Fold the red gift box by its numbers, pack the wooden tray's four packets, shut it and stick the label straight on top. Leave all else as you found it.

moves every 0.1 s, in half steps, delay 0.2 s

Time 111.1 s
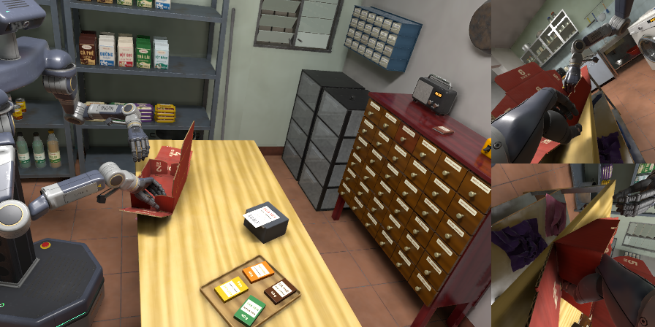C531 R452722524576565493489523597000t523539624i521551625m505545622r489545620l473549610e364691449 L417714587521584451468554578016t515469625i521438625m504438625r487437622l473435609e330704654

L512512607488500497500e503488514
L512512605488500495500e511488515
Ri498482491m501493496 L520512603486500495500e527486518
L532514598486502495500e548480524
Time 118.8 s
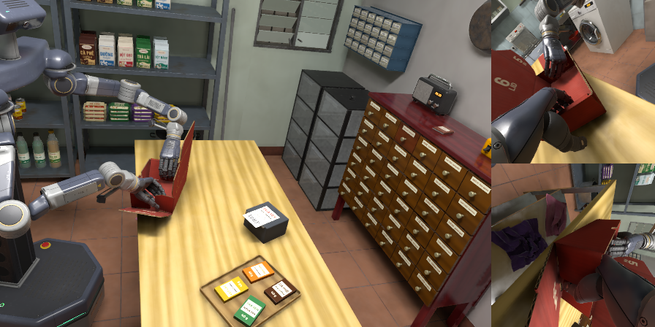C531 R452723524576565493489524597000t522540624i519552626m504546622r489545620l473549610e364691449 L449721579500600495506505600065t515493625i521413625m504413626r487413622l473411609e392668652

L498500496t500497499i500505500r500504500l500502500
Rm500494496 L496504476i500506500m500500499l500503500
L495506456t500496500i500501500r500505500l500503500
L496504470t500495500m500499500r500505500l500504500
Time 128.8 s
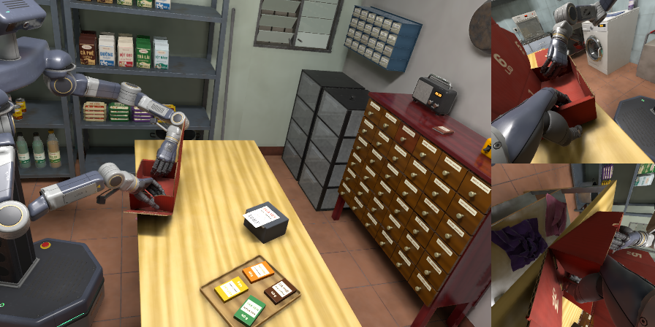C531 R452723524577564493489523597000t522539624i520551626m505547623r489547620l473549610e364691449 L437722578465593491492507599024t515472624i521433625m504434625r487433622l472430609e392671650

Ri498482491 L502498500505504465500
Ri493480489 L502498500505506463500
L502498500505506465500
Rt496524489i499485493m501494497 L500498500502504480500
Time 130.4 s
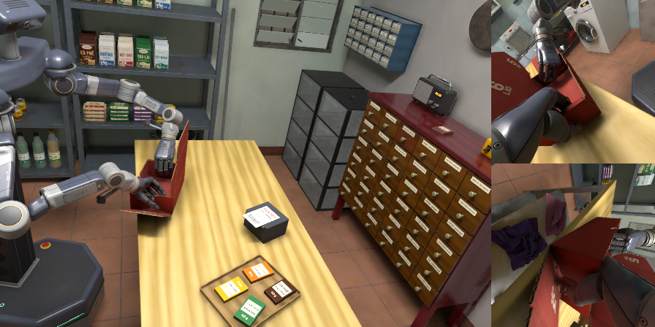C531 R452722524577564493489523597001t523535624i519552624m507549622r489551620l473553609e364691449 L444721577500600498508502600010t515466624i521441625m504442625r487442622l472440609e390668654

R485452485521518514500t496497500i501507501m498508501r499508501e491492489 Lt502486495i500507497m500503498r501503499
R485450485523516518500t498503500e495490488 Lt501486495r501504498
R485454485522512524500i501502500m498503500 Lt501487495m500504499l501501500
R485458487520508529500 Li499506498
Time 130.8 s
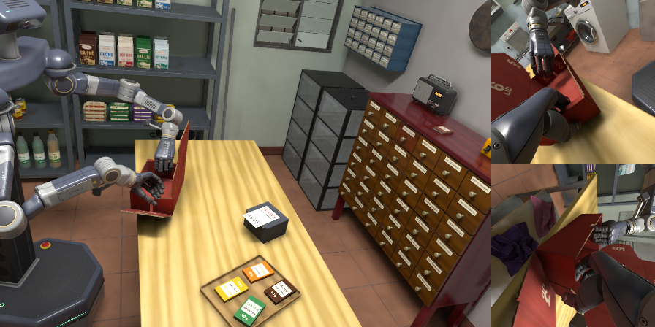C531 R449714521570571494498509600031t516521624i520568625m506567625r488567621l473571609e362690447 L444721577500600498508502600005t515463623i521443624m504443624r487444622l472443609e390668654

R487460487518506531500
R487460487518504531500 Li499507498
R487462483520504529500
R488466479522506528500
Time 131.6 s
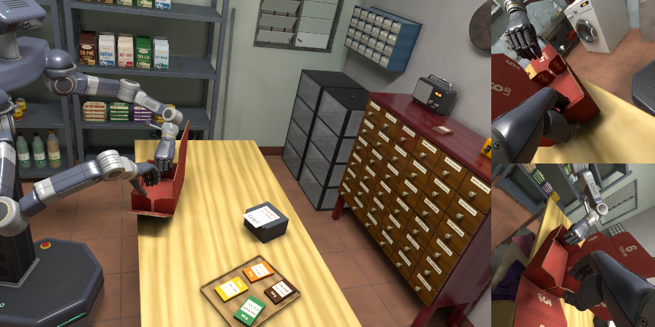C531 R443698514534593516512479597030t515524625i521569625m504569625r488570621l473572609e364684444 L444721577500600498508502600005t515463623i521443625m504443625r487444622l473444609e390668654

R496480450528508520500e485502493 Le506492498
R496484444529510518500 Lt500488496i500506498
R495496430531510514500
R494508416533510506500
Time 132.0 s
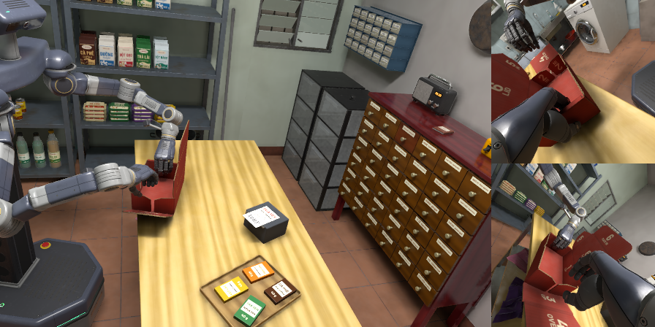C531 R441693504520592534522462590030t515524625i521569625m504569625r488570621l473572609e361684442 L444721577500600498508502600005t515463623i521443625m504443625r487444622l473444609e391667654

R493520406530510498500e464530507
R495532404527508492500e471526508
R496544420525508490500e479528514 Lt500489496i499505498r500502499
R497554440521508490500e487528519 Lt500489497
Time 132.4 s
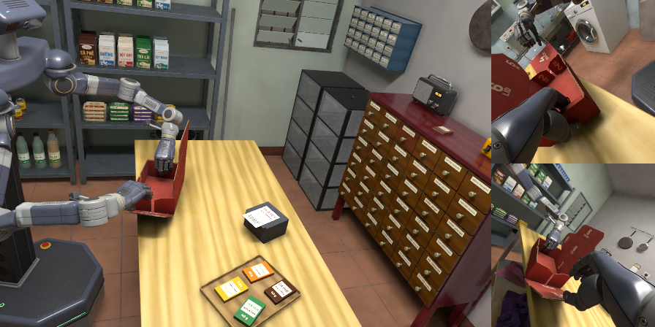C531 R440695486521582554530442576030t515524625i521569625m504569625r488570621l473572609e353691443 L444721577500600498507502600005t515464623i521443625m504444625r487445622l473444609e391667654

R500562468515508493500e494526523
R501562492512506495500e496524522 Lt501488496i500506498l500501500
R500538502 Lm500504498
Lt500489496
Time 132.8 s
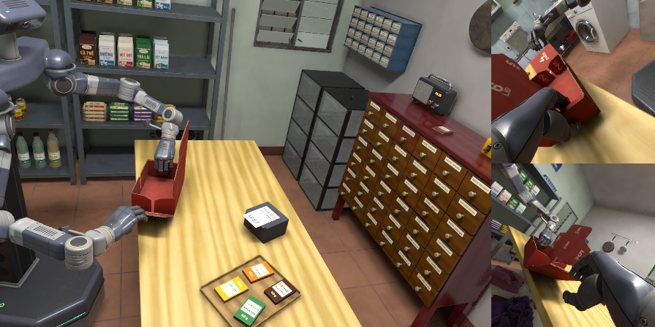C531 R441707475530571564530429564030t515524625i521569625m504569625r488570621l473572609e350697447 L444721577500600498507502600005t515464624i520443624m504444625r487444622l473444609e391667654

R498498502
Lt500490497i500505499m500503499
hold
hold
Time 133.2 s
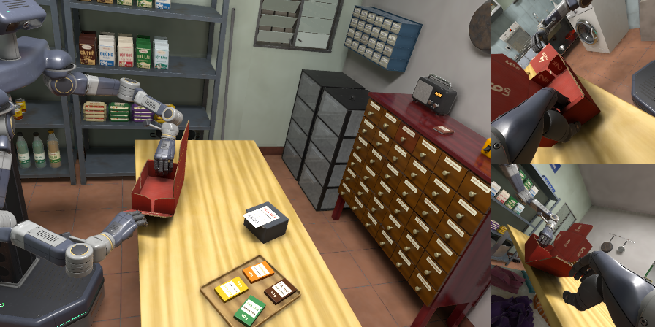C531 R441710476530570565530428563030t515524625i521569625m504569625r488570621l473572609e349699449 L444721577500600498508502600005t515464624i521443625m504444625r487444621l473445609e391667654

Lt500491497
L498498502t500492498i500504499
Lt500493498
Li500503499m501502499
L498500502t500494498r500501500
Lt499495499
R507508512502498498500t500492500i500508500m500508500r500508500l500508500 Li500502499
R520522531506494496500t500484500i500517500m500516500r500513501l500517500
R523518540504494498500t500484500i500516500m500516500r500513501l500513500 Lr501502499
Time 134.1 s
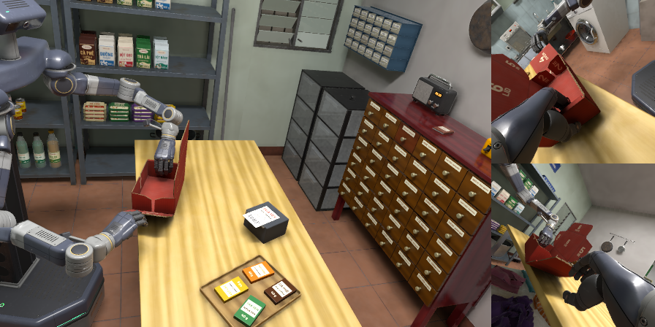C531 R441711476530570565529428563030t515524625i521569625m504569625r488570621l473572609e349699449 L444721577500600498507502600006t515464624i521443625m505444625r487444622l473445609e391667654

R511492535r500511500
R500472530494498502500l500503499 Lt499496498
R496468528492498503500 Lm500501499r500501500
R498470530490494503500
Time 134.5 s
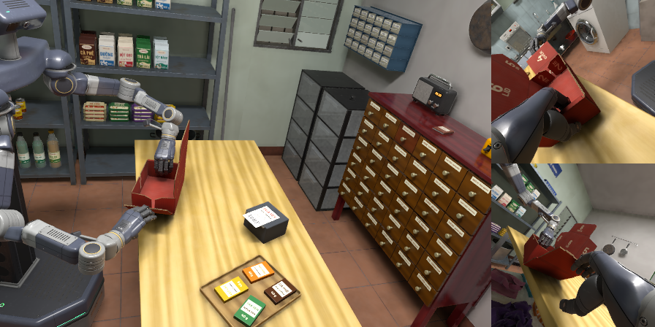C531 R445712483529568567527427563063t515508625i521586625m504586625r487586622l473586610e354700451 L444721577500600498507502600006t515464624i521443625m505444625r488445622l473445609e391667654

R502474530490490503500 Lt500493498i499503499m500502499
R502476532492486503500e527474488 Lt500489497i499505498m500503499r500502499
R503478534492484503500 Lt501488496i499506498
R503478536490484503500 Lm500504498
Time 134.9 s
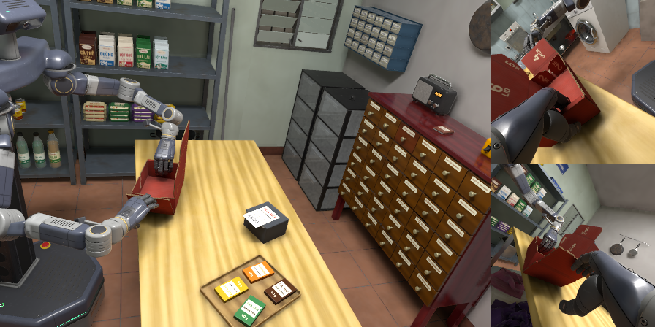C531 R445706490523574564524432569064t515507625i521586625m504586625r487588622l472589609e355698450 L444721577500600498507502600006t515464624i521443625m505444624r487445622l473445609e391667654

R503480538490486503500
R502484530494490502500 Lt500490497l500501500
R501492514498494500500m500501500 Lm500503499
hold
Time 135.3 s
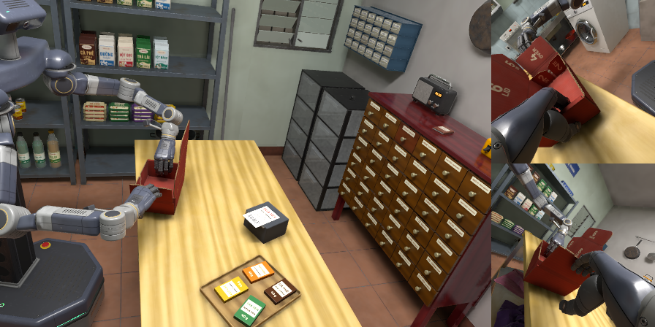C531 R446702497514578561518438576064t515507625i521586625m504586625r487588622l472589609e362692449 L444721577500600498508502600005t515464624i521443625m504444624r487445622l473445609e391667654

hold
R496494524504494500500 Lt500490497i500504499
R496490548506488500500
R497490558506486500500e525498514 Lt500491498
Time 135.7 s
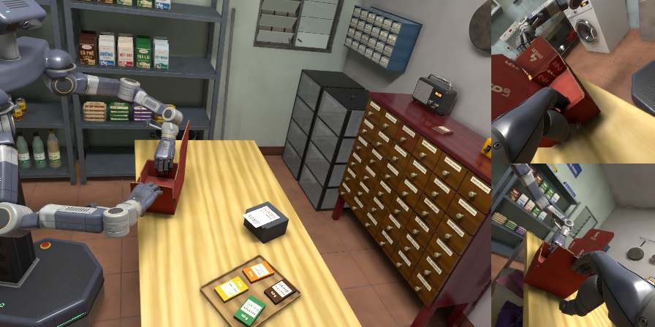C531 R446701498513578561516438577065t515507625i521586625m504587625r487588622l472589609e364691449 L444721577500600498508502600005t515464624i521444625m504444625r487445622l473446609e391667654

R497494558504488500500e523496514 Lt500492498
R498502556496492498500e519498513 Lt500493498m500502499
R498512554486498501500e515498509 Li500503499r500501500
R498520550480500502500e514494505 L498498500500500500500t499494498i500502499
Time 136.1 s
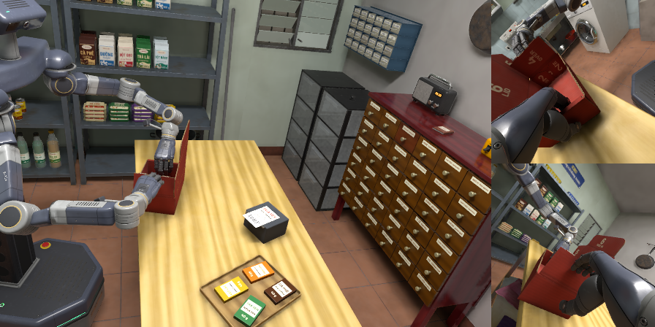C531 R445700509507576565509435575065t515507625i521586625m504587625r487588622l472589609e368691452 L444721577500600498508502600005t515464624i521443625m504444625r487445622l473446609e391667654

R497526544476500502500i501501500 Lt500495498
R499536534474500502500 Lm500501499
R500542524472500502500 Lt500494498
R499542512468498502500 Lt500491498i500503499m500502499r500502499
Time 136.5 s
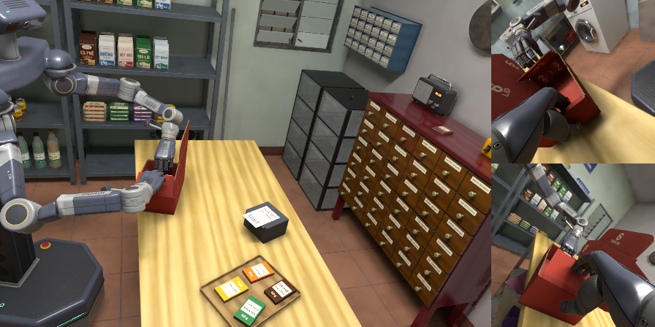C531 R445705521506585552509448585065t515507625i521586625m504587625r487588622l472589609e371690453 L444721577500600498508502600006t515465624i521444625m504444625r487445622l473446609e391667654

R496540502468496502500 Lt500489497i500504499m500503499
R496536498466494503500 Lt500488497i500505499
R496530496464494503500m500499501e530462498 Lt500489497l500501500
R498530496464494503500i499499500 Lt500491497
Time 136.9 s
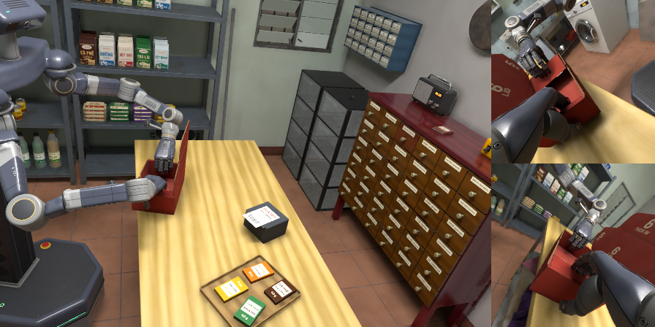C531 R445715522503595531508469595066t515507625i521587625m504588625r487588622l472589609e374687453 L444721577500600498508502600005t515464624i521444625m504444624r487445622l473446609e391667654

R498528496466498503500 Lt500493498i500503499
R498518496478500502500m500498500 Lt500495498i500502499m500502499r501501500
hold
Lt500496499i500501499m500501500
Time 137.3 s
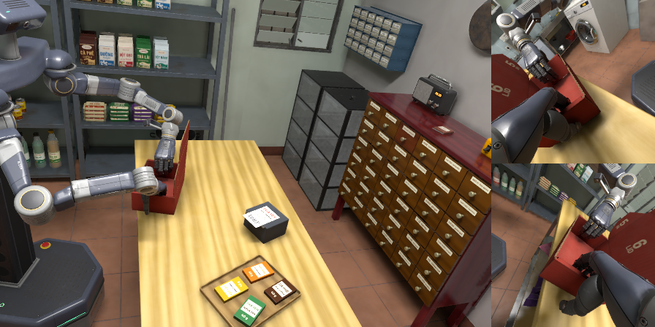C531 R445721521500600506505494600066t515507625i521587625m504588626r487588622l472589609e380680453 L444721577500600498508502600005t515465624i521444625m504444625r487445622l472446610e391667654

Lt500495499
R498500504t500503500m500499500r500496500l500495500 Lt500492498i499503499m500502499
R498502524t500504500r500495500l500494500
R497504540t500504500m500500499r500495500l500495500
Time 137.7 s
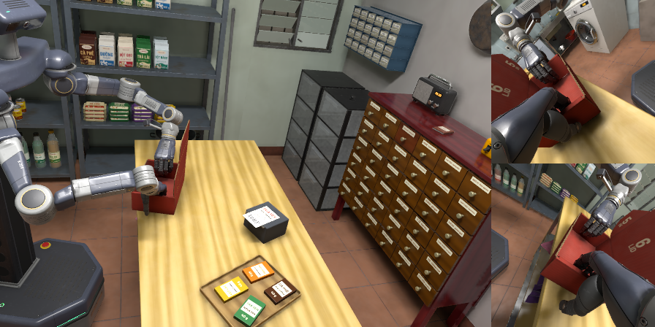C531 R445721520500600505505495600065t515507625i520587625m504587625r487588622l472589609e381679454 L444721577500600498508502600006t515465624i521443625m504444625r488445622l472446610e391667654

R498504528t500504500m500501500r500501500l500495500 Lt500493498i500503499
R498504504t500504500m500501500r500502500l500494500
R497504492498502500500t500504500 Lt500494498
R497502490t500505500i500496500m500498500r500499500l500503500
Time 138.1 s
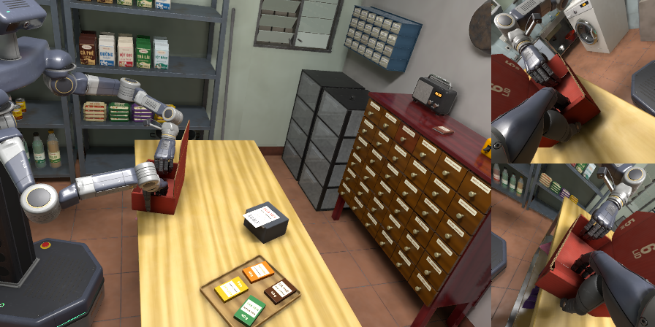C531 R445722526500600505505495600061t515511625i520587625m504587625r487583622l472582609e382680456 L444721577500600498508502600006t515465624i521443625m504444625r488445622l472446610e391667654

R497502492t500505499i500495500m500497500r500499500
R499502492t500506499i500494500m500496500l500503500
R497502492t500506499i500493500m500495500r500499500l500499500
R497500492t500506500i500493500m500495500r500499500l500498500 Lt500493498r500502499
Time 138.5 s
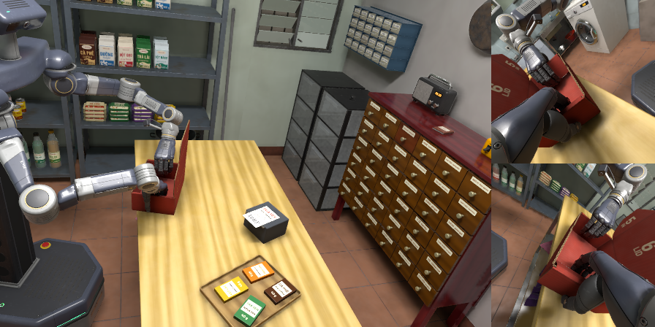C531 R445723524500600504506496600054t515517624i520585625m504586625r487585622l472582609e382680456 L444721577500600498508502600006t515465624i521443625m504444625r488445622l472446610e391667654

R497500492t500507499i500492499m500495499r500499500l500497500 Ll501501499
R497498492502500500500t501508499i500492499m500495499r500498500l500497500e500494496
R497498492t501508498i500491499m500494499l500496500
R497498492504500498500t501508499i500491500m500494500r500498500
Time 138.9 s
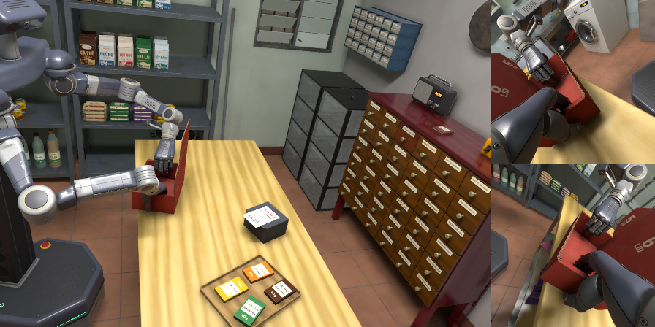C531 R445724523500600504506496600042t515524623i520580625m504582625r488584622l472580609e381680455 L444721577500600498508502600006t515464624i521443625m504444625r487445622l473446609e391667654

R497498492t500508499i500491500m500495500r500498500l500496500 Ll500499500
R498498494504500500500t500509499i500491499m500495500r500498500l500496500
R498498494504500500500t500509498i500490498m500494499r500498500l500495500
R497498492504500500500t501510497i500489498m500494499r500497500l500496500
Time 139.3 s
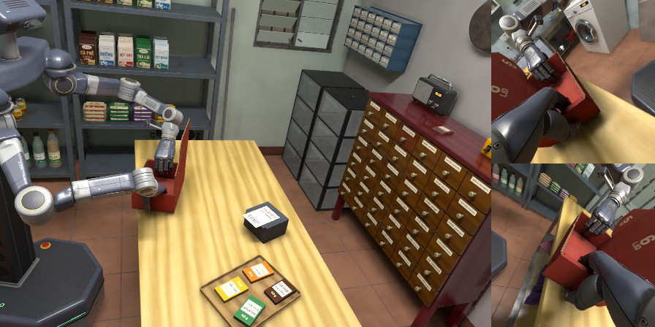C531 R445723521501600506506494600029t516531623i521574625m504575625r488582622l472575609e380680454 L444721577500600498508502600005t515464624i521443625m504444625r487445622l473446609e391667654

R499496492504500500500t501511497i500487498m500493499l500497500
R499498490504500500500t501512496i500487497r500497500l500499500
Rt501514496i500486497m500492498r500497500l501498500
Rt501515495i500485496r500497500
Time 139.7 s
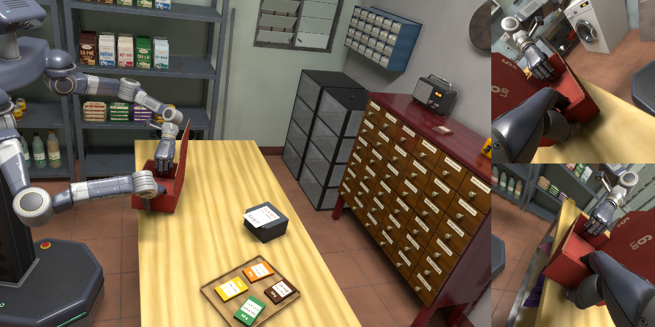C531 R445723520501600510506490599026t516533623i521573626m504574625r488579622l472572609e379681453 L444721577500600498508502600005t515464624i521443625m504443625r487444622l473445609e391667654

Rt501516495i499484496m500491498r500497499 Li500505498m501504498
Rt501517494i499483496r500496499
hold
Rt501518493i500482495m501490497r500497500l500498500 Lt500493498m500504499
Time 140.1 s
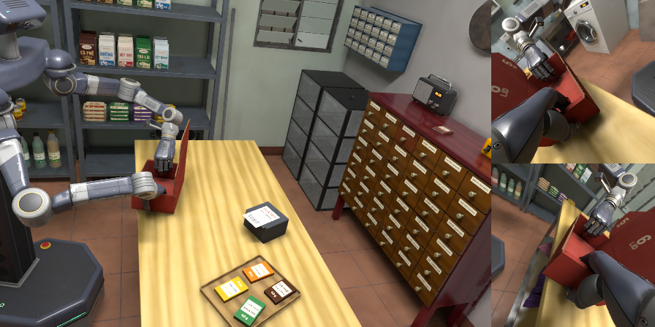C531 R445723520501599510506490599025t516534623i521573625m504574625r488575621l473572609e378682453 L444721577500600498508502600005t515464624i521443625m504443625r487444622l473445609e391667654

Rt501519493 Lt500492498i499506499
Rt502521492i499481495m501489497r500497500
R498498494502500500500
R498498496504500500500t502522491i499481495m500490497r500497500l500498500 Lt500494498i500505498
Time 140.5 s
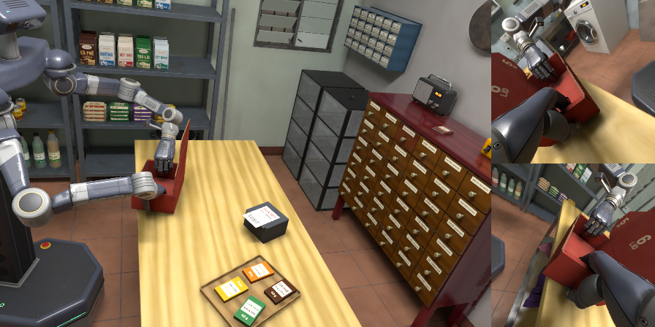C531 R445723520501599510506490599023t516534622i521572625m504573625r488573621l472572609e378682453 L444721577500600498508502600005t515463624i521443625m504443625r487444622l473445609e391667654

R500498496t502522491m500490497r500497500l500497500 Lt500495499i500504499m500503499r500502499
R500498496502502500500t501522491i500482495r500497500 Lt500497499i500502499m500502499
R498498496504502500500 Lt500497499
Rt501522490i500482494m500491497r500497499l500497499 Lt500498499i500502499m500501499r500501500
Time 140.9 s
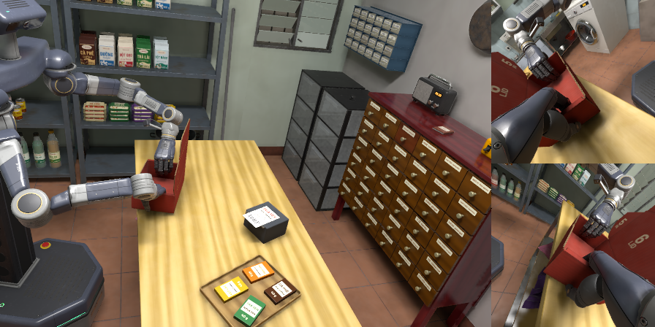C531 R445723519501599512505488599016t516537622i520568625m504569625r488571621l472570609e378682453 L444721577500600498508502600005t515464624i521443625m504444625r487444622l473445609e391667654

Lm500501500
R500496498 Lt500497499
Lt501495499i500503499m500502500r501503499
Lt501494499i500504499m500503499
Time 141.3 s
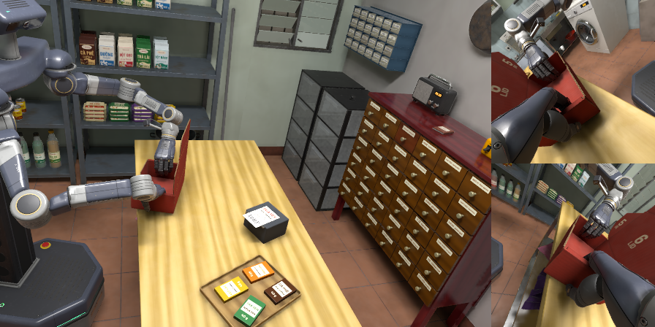C531 R445723519501599513506486599013t516538622i521566625m504567624r488568621l472568609e377683453 L444721577500600498508502600006t515465624i521443625m504443625r487444622l473445609e391667654

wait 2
Lt500496499i500503499r500502499
Lt500498499i500502499m500502499l499500500
R500496500t501522491i499483495m500492498l501498500 Lm500501499
Lt500499500i500501500
Lt500498500
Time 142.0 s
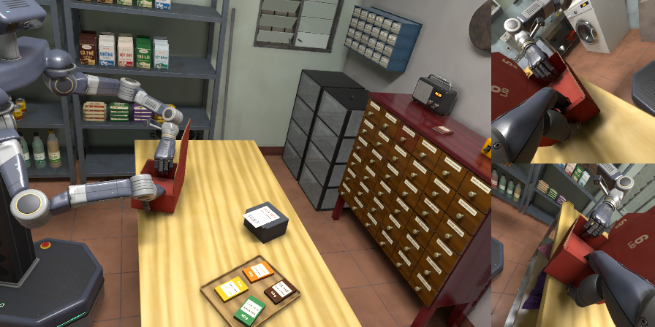C531 R445723519501599513505487599012t516539622i521565625m504566624r488568620l472568609e377683453 L444721577500600498508502600006t515464624i521443625m504443625r487444622l472445609e391666654

Rt501523490i499483494m501491497r500498500 Lt500495498i500503499
hold
Lt500496499m500503500
Lt500495499i500504499l501500500
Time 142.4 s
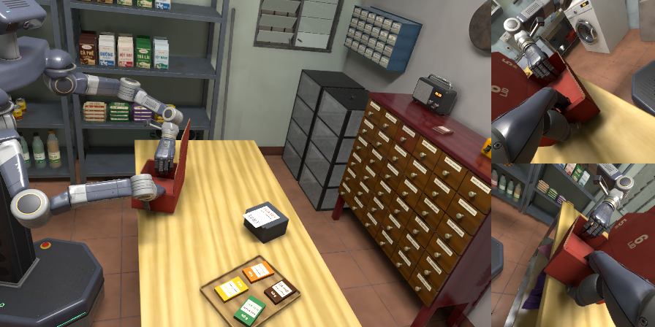C531 R445723519501599513505487599011t516538622i521564625m504565625r488567620l473567609e377683453 L444721577500600498508502600006t515464625i521443626m504443625r487444622l472445609e391666654

Lt501492498i499505499m501504499
Rt500517493i500488496m500494498r500499500l500499500
R500498502500502500500t500505498i500497499m500498499 Lt501494499i499504499m500503499
R500496506498502500500t500499500i500501500m500501500r500501500l500501500 Lt500496499i500503499m500502499
R498496506498500500500t500498500i500502500m500502500r500503500l500503500 Lt500497499i500502499r500501500
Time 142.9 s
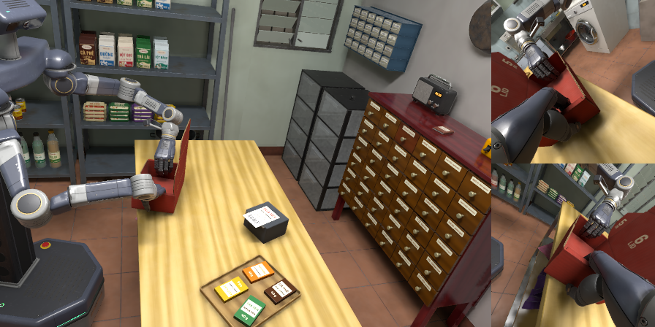C531 R445723519501599513505487599011t516538622i521564625m504565625r488566621l473567609e378683453 L444721577500600498508502600005t515464624i521443626m504444626r487444622l473445609e391666654

R496498506498500500500t500497500i500503500m500504500r500504500l500504500 Lt500497499m500501499
R497498508496500500500t500496500i500505500m500505500r500505500l500505500 L498500500
R499498508496500500500t500488501i500506500m500506500r500506501l500506500 Lt500497500i500501500m500501500r500501499
R499498508496500500500t499486501m500503500r500503501l500503500 Lt500497499
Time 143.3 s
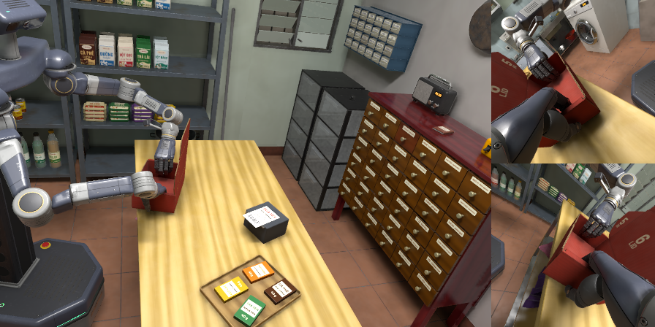C531 R445723520501599510506490599018t516534623i521566625m504568625r488569621l473570609e379682454 L444721577500600498508502600006t515465625i521443625m504444625r487445622l473445609e391666654

R498498506494500500500r500500501
R498498506t499496500i500501500r500499500
R496498506496500500500l499500501 Lt500498499
Rt500501500 Lt500498500
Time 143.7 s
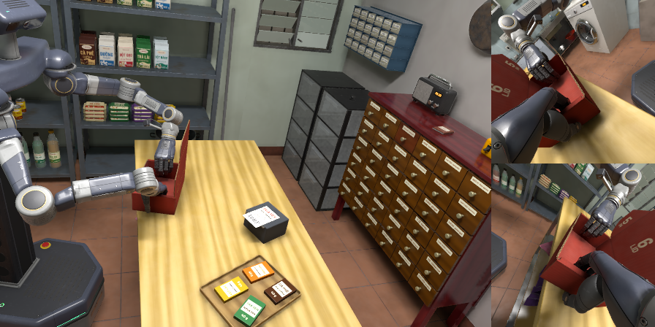C531 R445723522500600506506494600036t515520624i521572625m504572625r488573622l473574609e380681454 L444721577500600498508502600006t515465624i521443626m504444626r487445622l473445609e391667654

Rm500501500 Lr501500500
hold
hold
R498496502t500504500i500496500m500496500r500495500l500496500
R498496504 Lr499500500
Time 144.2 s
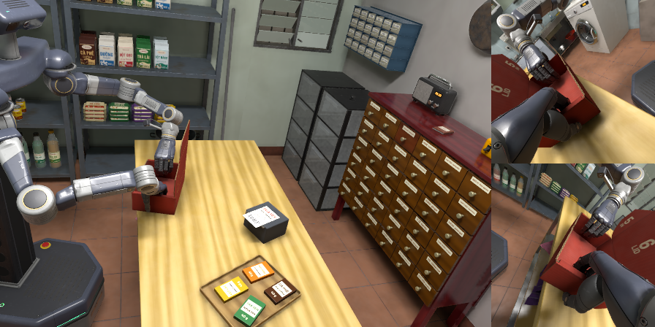C531 R445723522500600505506495600036t515521624i521572625m504573625r488573621l472575610e381680455 L444721577500600498508502600007t515465625i521443626m504444626r488444622l473445609e391667654

R498498502t500504500i500496500m500496500r500495500l500496500
R498502496498500498500t500503500i500496500m500496500r500495500l500495500
R497506492t500498500i500496500m500496500r500495500l500494500
R497506492498500500500i500496500m500496500r500495500l500494500
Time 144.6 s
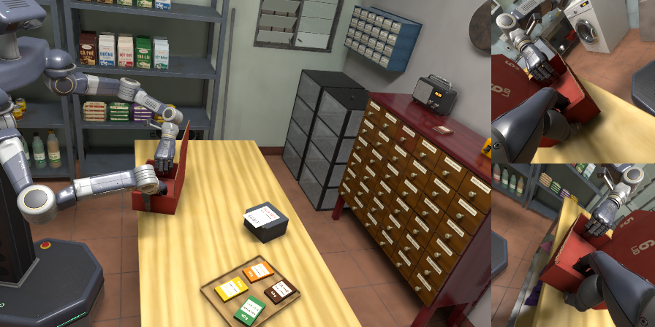C531 R445722523500600505506495600029t515524624i521568625m504569625r488568621l472571610e381680455 L444721577500600498508502600007t515465625i521443626m504444626r487444622l473445609e391666654

R499502492500500500500i500496500m500496500r500495500l500494500
R500498494504500500500i500496500m500496500r500495500l500494500
R498498494506500500500i500496500m500496500r500495500l500494500
R498498494506500500500i500495500m500496500r500500499l500493499
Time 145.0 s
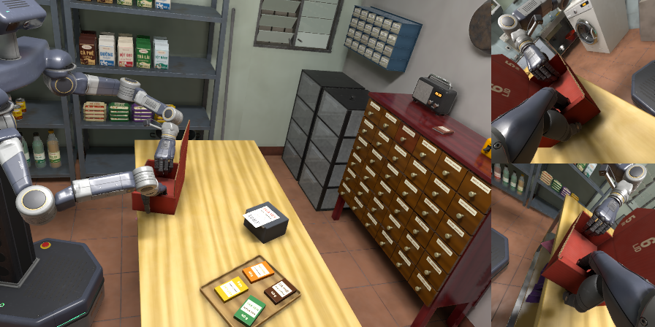C531 R445723521501600504506496600026t515523624i521563625m504564625r488562622l472564610e380680454 L444721577500600498508502600007t515465625i521443626m504444626r487444622l473445609e391666654

R497498492506502500500i500495500m500496500r500501499l500499499
R499498490506502500500t500501500i500499500m499500500r500499499l501498499
Rt501510499i500496498m500499499r500499500l501498499
R500500494t502521495i499490496m500496498l501498499
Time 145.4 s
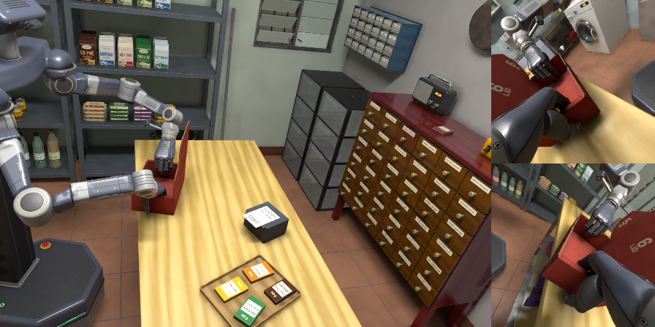C531 R445723520501600509506491599022t515523624i521559626m504560626r487561621l472560610e379682454 L444721577500600498508502600007t515465625i521442626m504443626r487444622l473445609e391667654

Rt503530489i499484493m501492496r501496499l500497499
Rt503526489i499484493m500492496 Li500502499m500502499
R500498496t503525489i499481492m500490496r501495498
Rt502522491l501497500
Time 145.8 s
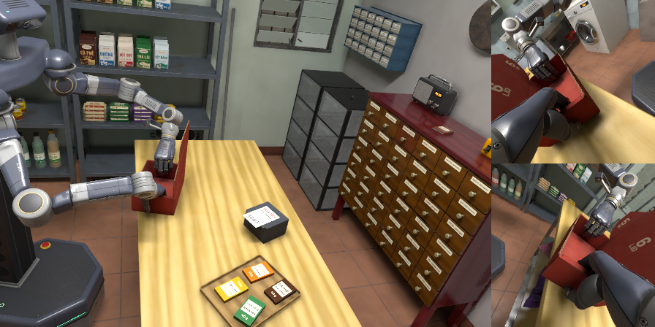C531 R445723520501599510506490599009t516535622i521557625m504559624r488560621l472560609e378682454 L444721577500600498508502600007t515464625i521442626m504443626r487443622l473444609e391667654

Ri498484494r500497499
Rt502519493i498486495m501493498
R498498500t501508497i499494498m500497499r500499500l500499499
R498496502500500502500t500500499i501501500m500501500r500501500l500501500
Rt500499499i501502499m500502499r500502500l500502500
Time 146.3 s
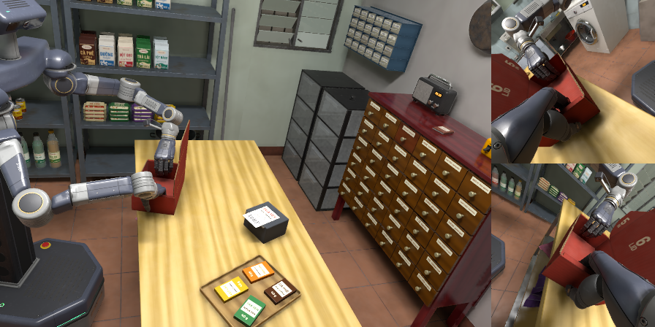C531 R445723520501599510506490599004t516537622i521555625m504556624r488558621l472558609e378682454 L444721577500600498508502600007t515464625i521442626m504443626r487444622l473444609e391667654

R496496502500502502500t500499499i501503499m500503499r500503500l500503500
R492496503501502514500t500499500e514486505
R490496501502500528500
R488494501503500534500
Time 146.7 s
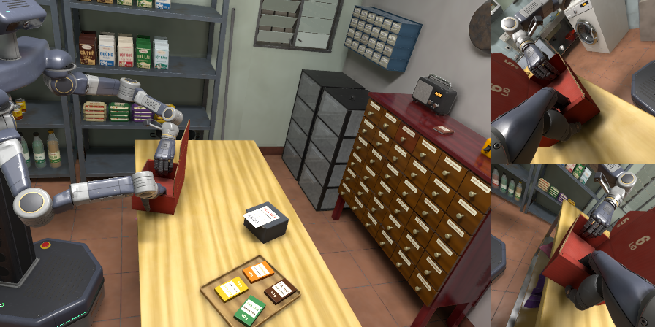C531 R445723520499599510506490599009t516534621i523557624m504558624r488559621l473560609e379682454 L444721577500600498508502600007t515465625i521442625m504443626r487444622l473445609e391667654

R488494501503500534500t500502500
R488492499503500534500m500501500r500501500l500501500
R486494499503500534500t500501501i499503501m500502501r500502500l500504500
R490496501502500522500
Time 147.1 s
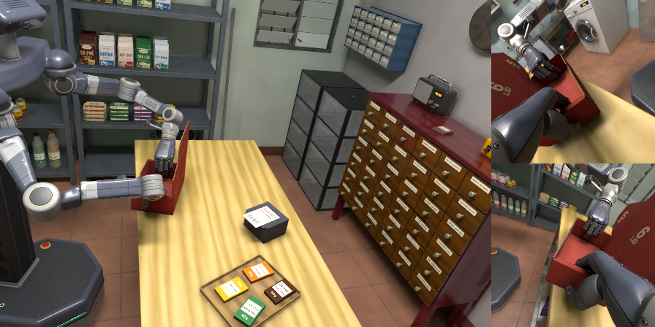C531 R442722520476596512509490599010t516534622i523559624m504560623r488561621l473562609e384679458 L444721577500600498508502600007t515465625i521443625m504443626r487444622l473445609e391666654

R496498500501500508500
hold
hold
R498500500
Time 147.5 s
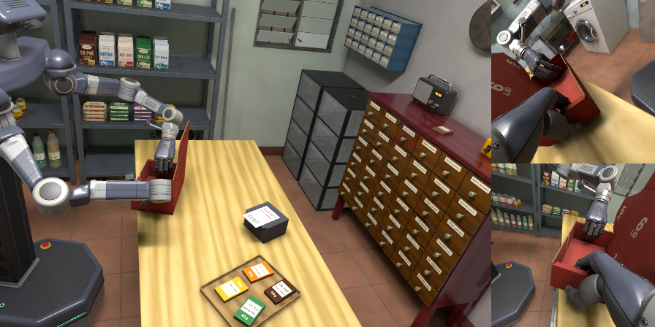C531 R439721520461591513511490599012t516535622i522561625m504561624r488563621l473565609e388677462 L444721577500600498508502600007t515465625i521443625m504443626r487444622l473445609e391666654

hold
Rt499497501i499501500m500502501r500499501l500498500
R496500500t500504499i499497499m500499500
R496502500500502500500t501512497i499493498m500497499
R494502500t502517494i499491497m500496498
Rt501514495r500496500l500499500
R494502500500502502500t501511497i500495499m500498500r500495500 Lt501498499
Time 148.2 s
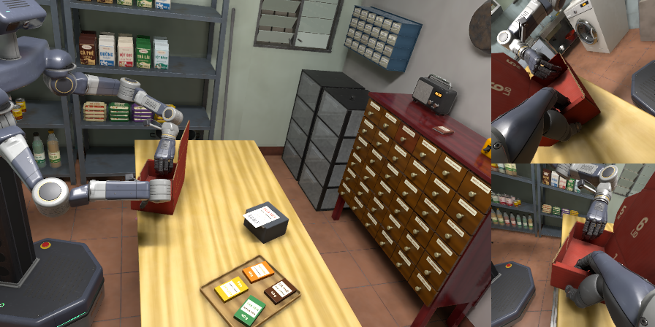C531 R439721520461591513511490599011t516535623i521560624m504562625r488562622l473564609e388678461 L444721577500600498508502600007t515465625i521443625m504443626r487444622l473445609e391666654

R496504500t501509497
R496512500t501508497i500496499m500499500r500497499
R496518498t500506498i500498499 Lt501496499
R496524498t500503499i500499500m500501500 Lt501495499i500502500r501501500
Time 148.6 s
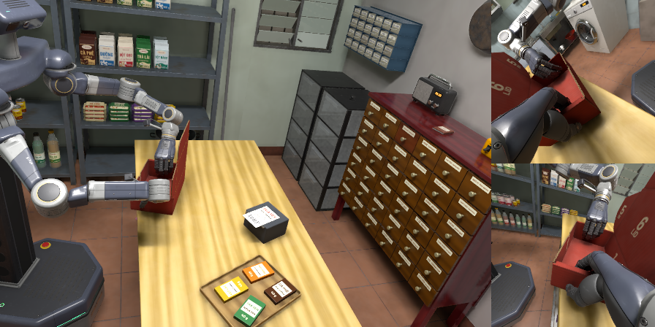C531 R439721520461591513511491599006t516538623i521558624m504559624r488559622l472563609e387678461 L444721577500600498508502600007t515466625i521443625m504444626r487444622l473445609e391666654

R496532498i500499500r500499500 Lt501494499
R494536498t499503500i500499500r500499499 Lt501495499
R494540498t499503500e500508506 Lt501496499
R494544496i499500500 Li500501499
